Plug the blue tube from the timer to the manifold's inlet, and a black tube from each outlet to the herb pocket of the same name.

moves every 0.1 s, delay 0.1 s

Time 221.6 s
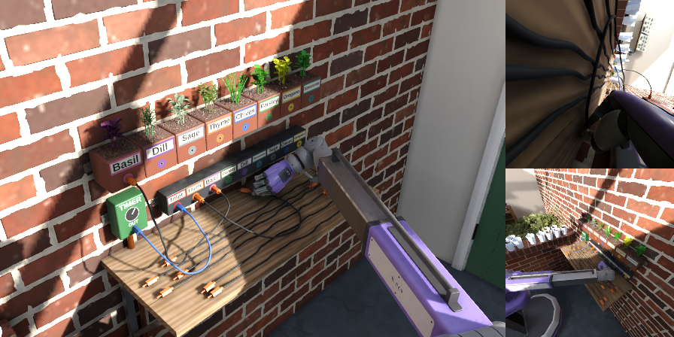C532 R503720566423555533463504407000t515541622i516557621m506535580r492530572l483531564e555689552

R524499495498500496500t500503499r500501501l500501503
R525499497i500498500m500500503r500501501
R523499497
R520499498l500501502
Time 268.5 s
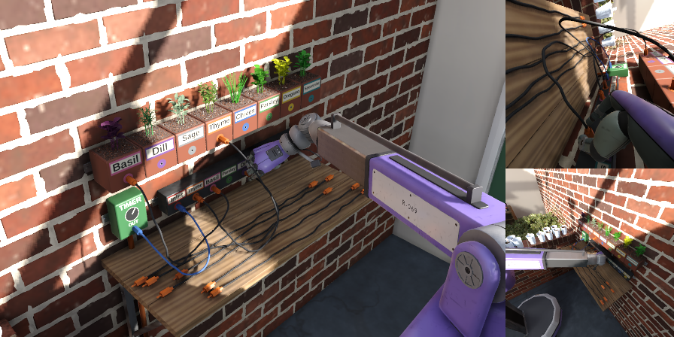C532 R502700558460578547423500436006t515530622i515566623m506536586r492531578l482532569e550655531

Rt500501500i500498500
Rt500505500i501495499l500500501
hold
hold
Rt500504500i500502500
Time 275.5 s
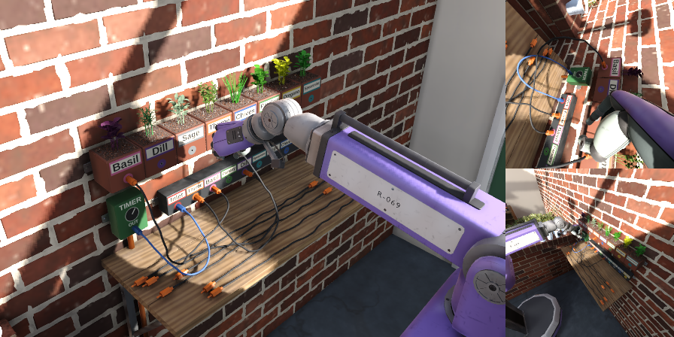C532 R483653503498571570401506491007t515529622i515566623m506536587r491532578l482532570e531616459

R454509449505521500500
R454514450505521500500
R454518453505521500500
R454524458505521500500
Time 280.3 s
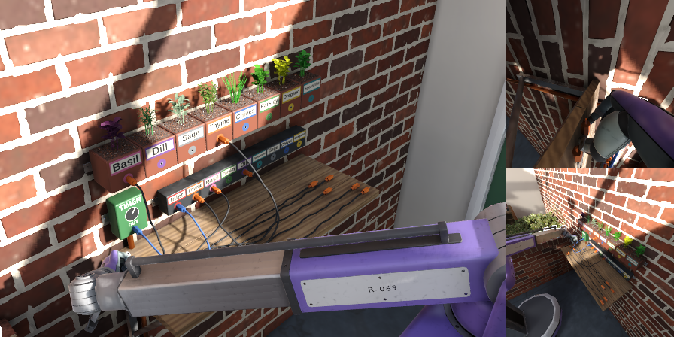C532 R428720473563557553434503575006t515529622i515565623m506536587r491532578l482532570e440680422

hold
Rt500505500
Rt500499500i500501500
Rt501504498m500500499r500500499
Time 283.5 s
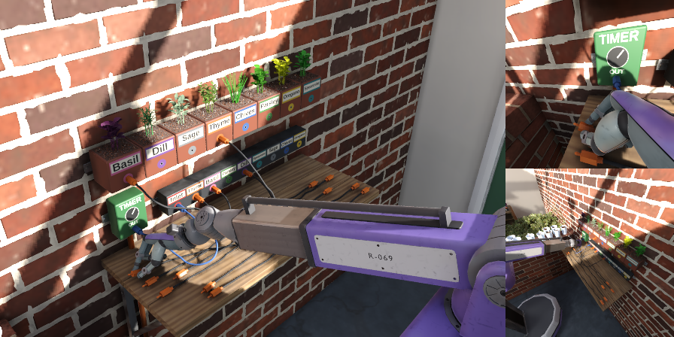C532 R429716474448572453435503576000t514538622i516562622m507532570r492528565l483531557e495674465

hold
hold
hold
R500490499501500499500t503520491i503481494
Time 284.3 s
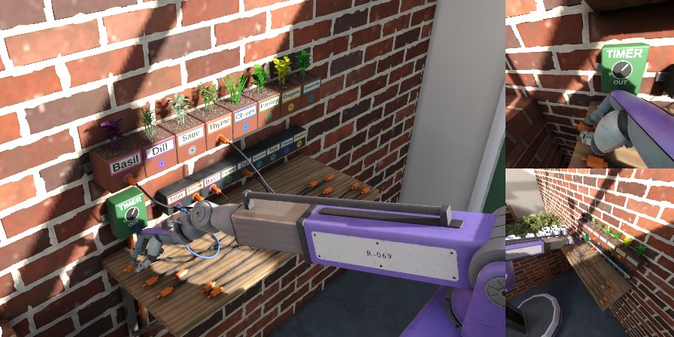C532 R428708471450576458436500577000t514538622i517561622m507532570r492528565l483531557e494668461

R497461465518507493500
R506467467517511494500
R518473471515514495500
R538482478511520496500
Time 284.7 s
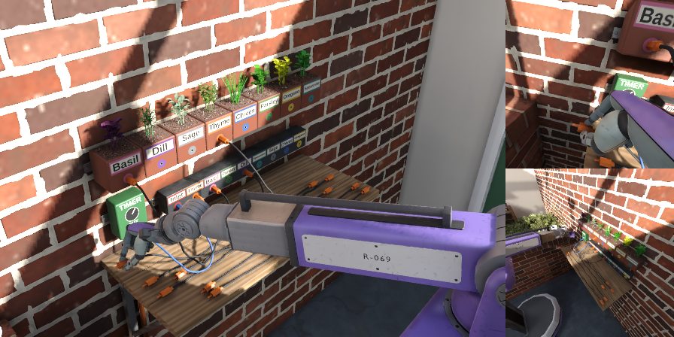C532 R428695459454587482445488583000t514537623i517560622m507532570r492528565l483531557e491653440

R553488484506526498500
R559490487501530500500
R554489490497531501500
R543484499494531501500
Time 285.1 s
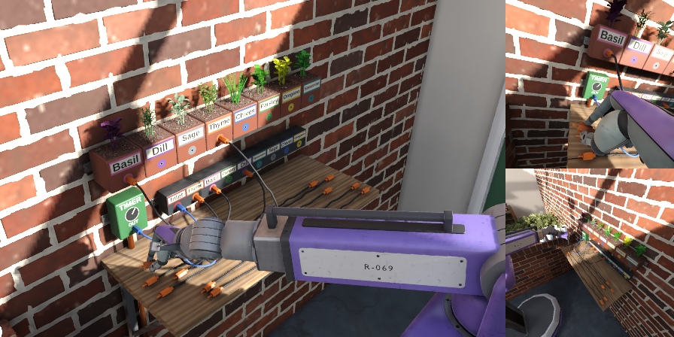C532 R446690453453588503475483595000t514537623i517560622m507532570r492528565l483531557e502648421

R535479510493531500500
R526473522491531499500
R519470530490531498500
R512466536490531498500
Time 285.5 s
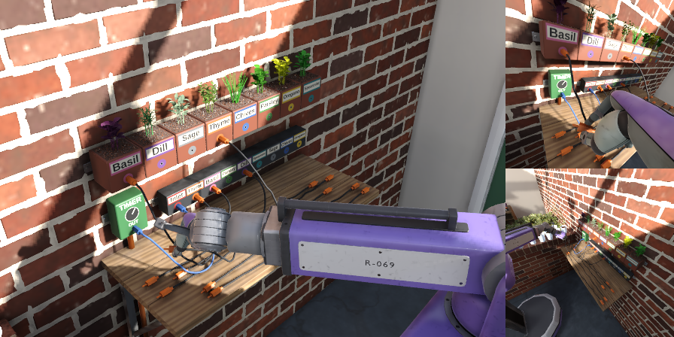C532 R458681457456589513514493599000t514537623i517560622m507532570r492528565l483531557e505640416

R508465541490531497500
R502464546490530496500
R496463552490530496500
R488465556491528496500
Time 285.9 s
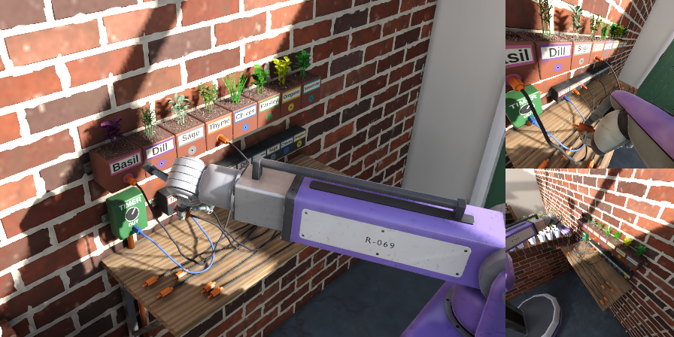C532 R461667473465592517552504586000t514537623i517560622m507532570r492528565l483531557e493625428

R482470556493524497500
R479479547495516498500
R481488536497509499500
R484495524499504500500
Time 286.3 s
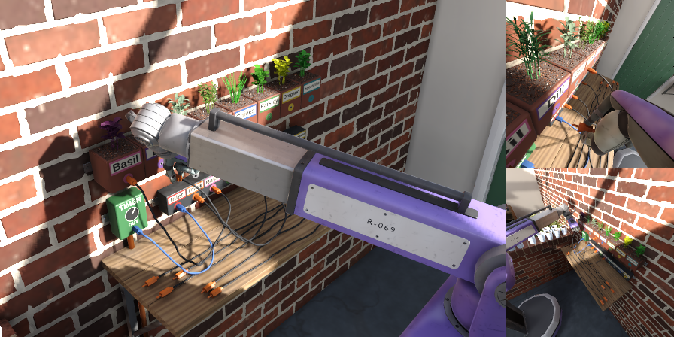C532 R455657491473595518573508568000t514537623i517560622m507532570r492528565l483531557e474612450

R488497517500502500500
R493498509t503517493i501487496
Rt502512496i500492498
hold
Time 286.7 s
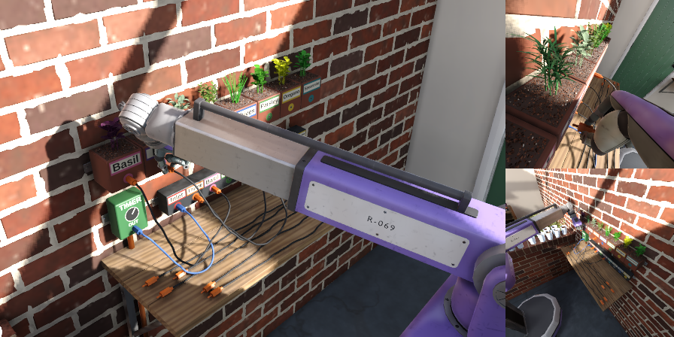C532 R449656498474595518575508565000t514537623i517560622m507532570r492528565l483531557e466611457

hold
R502499500t503513495
hold
hold
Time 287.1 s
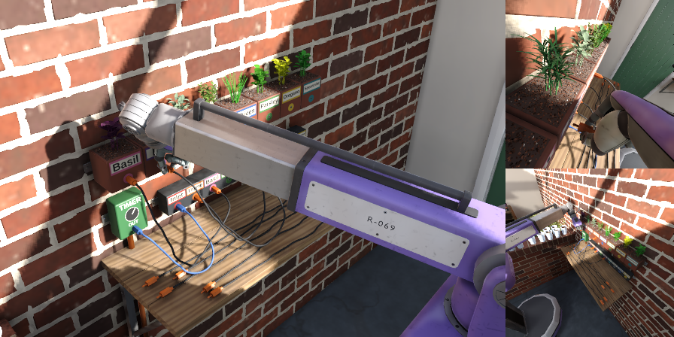C532 R449656498474595518575508565000t514536623i516560622m507532570r492528565l483531557e466611457

hold
hold
R502499502498503498500
R502498503496506497500
R501498504497506498500
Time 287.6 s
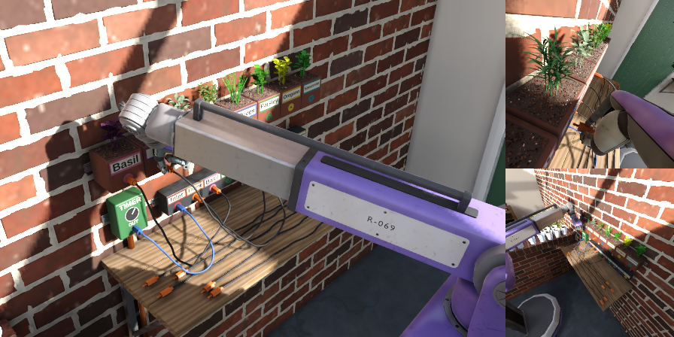C532 R450656498474595518575508565000t514537623i516560622m507532570r492528565l483531557e466611458

R500499503
R499499503
R498499503t501513496
R497499504
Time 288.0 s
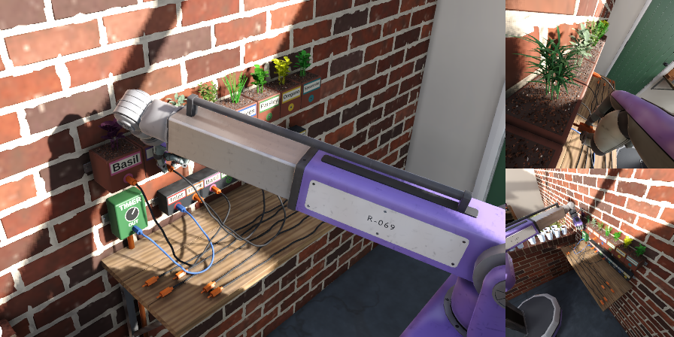C532 R449656500477596516580509560000t514537623i516560622m507532570r492528565l483531557e463610460

R497499504
R498499503
Rt504514494i502488497
Rt505516494i502486496
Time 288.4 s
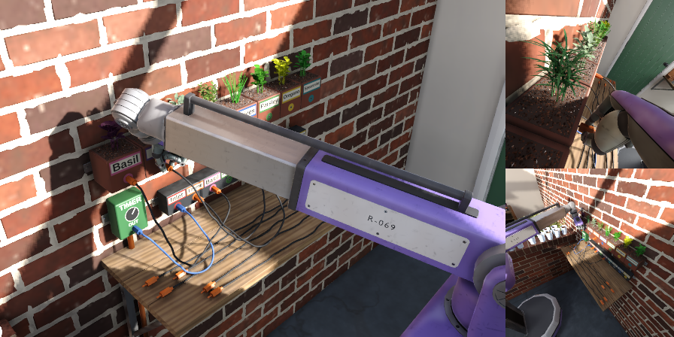C532 R448656501477596516580508560000t512537623i516561622m507532570r492528565l483531557e461610462

Rt505518493i502484496
Rt505520492i503482495
Rt506521491i504480494
Rt506522490i504479493
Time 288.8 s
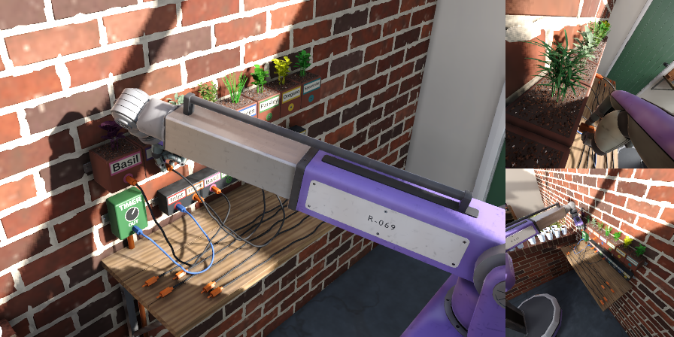C532 R448656501477596516580508560000t512538622i516561622m507532570r492528565l483531557e461610462

Ri503480493
hold
hold
hold
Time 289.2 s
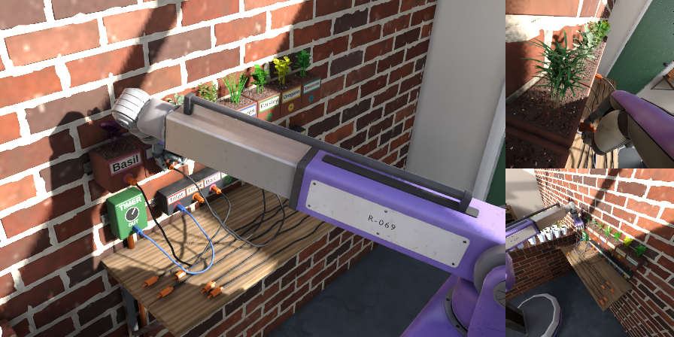C532 R448656501478596516580508560000t512539622i519561622m507532570r492528565l483531557e461610462

Rt507520492
R499499501
R498500502
R497500503
hold
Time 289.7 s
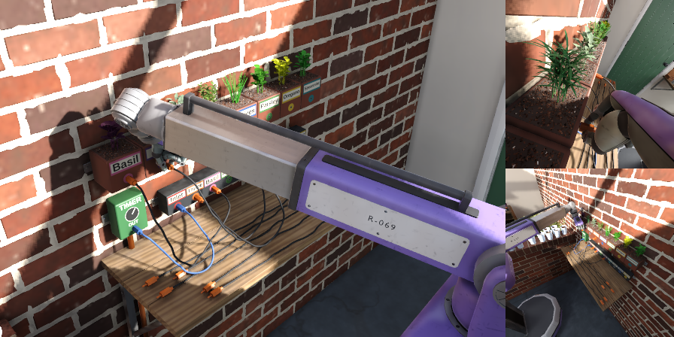C532 R448656501478596516580508560000t512540622i519562622m507532570r492528565l483531557e461610462

R499500501503500503500
R501500499509500507500t509519492
R502500498514501511500
R502501498517501513500
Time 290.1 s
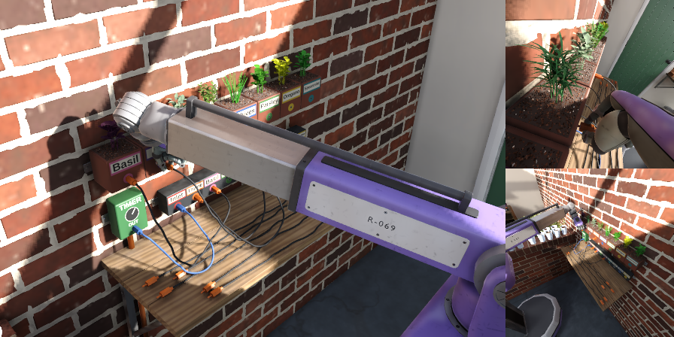C532 R448656501473593523580508560000t512540622i519562622m507532570r492528565l483531557e463611460

R502501498518502514500
R502500498518502514500
R502500499518502514500
R502501499517501514500t509520491
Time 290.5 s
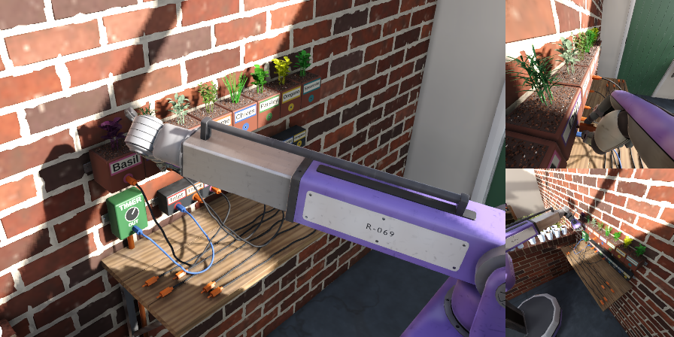C532 R448657501460582541580508560000t513540622i519562622m507532570r492528565l483531557e470618450

R502501499518501514500
R502501499518501513500
R502501499518502513500t505521491
R502501499517502514500
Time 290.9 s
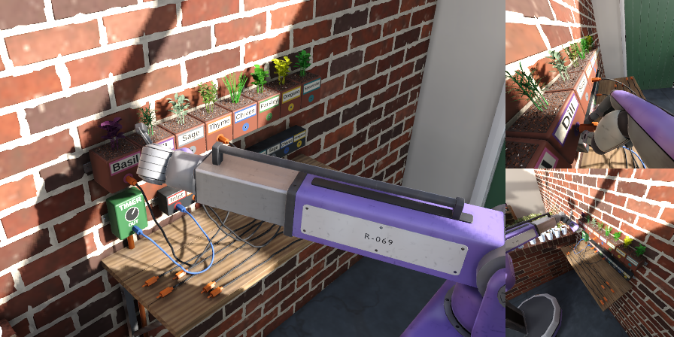C532 R448657500448560561579508560000t512539622i519561622m507532570r492528564l483531557e476627443

R501500499514501512500
hold
hold
hold
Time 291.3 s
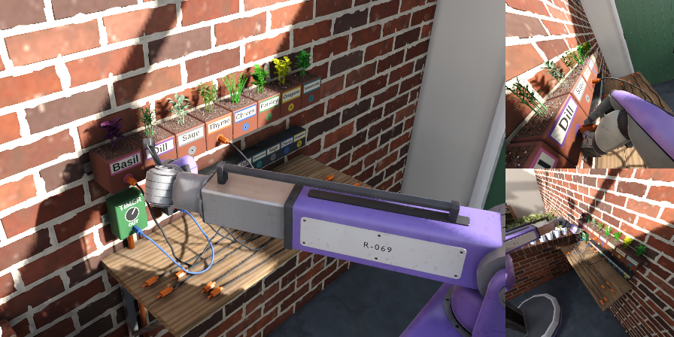C532 R448657500442543569579509560000t510540622i519561622m506532570r492528564l483531557e479635438

hold
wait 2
R500499501500501500500t508524488i501474490m500500501r499501499
R498499502499502499500t511536477i505461480l500500502
R496499503499503499500t512542471i506456474l500500501
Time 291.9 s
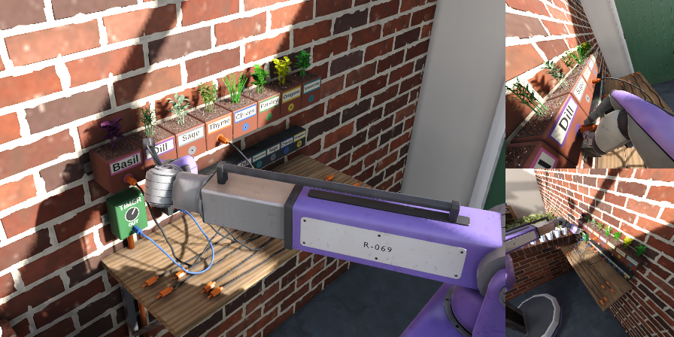C532 R448657500443544569579509560000t510540622i519561622m506533570r492528564l483531557e479635438

R495499503500504499500t513541471i506455474
R493500504500505500500m501500500r500500498
R492501505500505500500
R491501506499504500500l501500500
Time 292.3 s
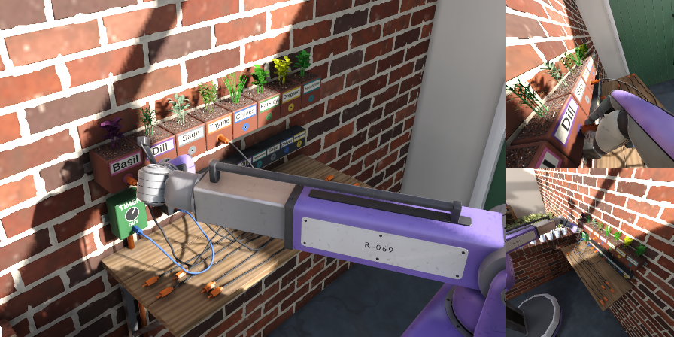C532 R447657501447545572583508555000t507543620i517562622m506533570r492529565l483531557e474635439

R491502507499503500500
R490502507
R489503508500500500500
R489503509t516536475i508453473
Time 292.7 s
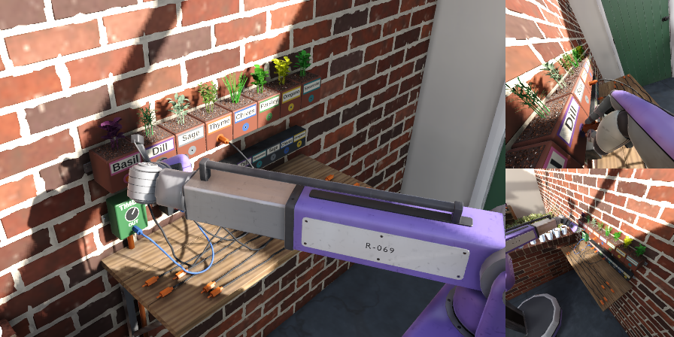C532 R446656501451545575586508551000t505546618i517563623m507533570r492529565l483531557e470634440

R489504509
R489504508
R490504508
Rt517533478
